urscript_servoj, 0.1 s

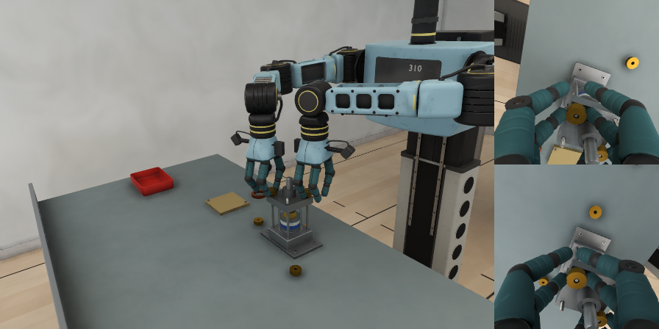R joints 88 13 -86 65 -94 92 30, 559 -51 142, 0 0 -100, -93 -37 0, 3, tips 19 -12 129, 19 7 127, -19 18 131, -19 -18 131. L joints 94 22 -94 88 -87 87 85, 487 45 143, 0 0 -100, 95 32 0, 16, tips 18 16 131, 19 -16 131, -19 -19 132, -19 18 132. Torso joints 715. Base. Camera 1025 622 530, -49 -79 -37, -83 55 -6
servoj([1.5334, 0.2293, -1.5041, 1.1302, -1.6325, 1.6049, 0.5216]) # right
rq_move(248) # right
set_thumb([0.019, -0.012, 0.129]) # right
set_index([0.019, 0.007, 0.127]) # right
set_middle([-0.019, 0.018, 0.131]) # right
set_ring([-0.019, -0.018, 0.131]) # right
servoj([1.6319, 0.3773, -1.6421, 1.5361, -1.5146, 1.5246, 1.4818]) # left
rq_move(220) # left
set_thumb([0.018, 0.016, 0.131]) # left
set_index([0.019, -0.016, 0.131]) # left
set_middle([-0.019, -0.019, 0.132]) # left
set_ring([-0.019, 0.018, 0.132]) # left
set_torso([0.715])
set_base([0.000, 0.000, 0.0000])

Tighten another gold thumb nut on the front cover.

servoj([1.5060, 0.2584, -1.4665, 1.1962, -1.6608, 1.6286, 1.1137]) # right
rq_move(250) # right
set_middle([-0.019, 0.006, 0.126]) # right
set_ring([-0.019, -0.006, 0.127]) # right
servoj([1.6216, 0.3616, -1.6330, 1.4891, -1.5222, 1.5315, 0.9327]) # left
rq_move(216) # left
set_thumb([0.018, 0.019, 0.131]) # left
set_index([0.019, -0.018, 0.131]) # left
set_middle([-0.019, -0.015, 0.131]) # left
set_ring([-0.019, 0.015, 0.131]) # left
set_torso([0.716])
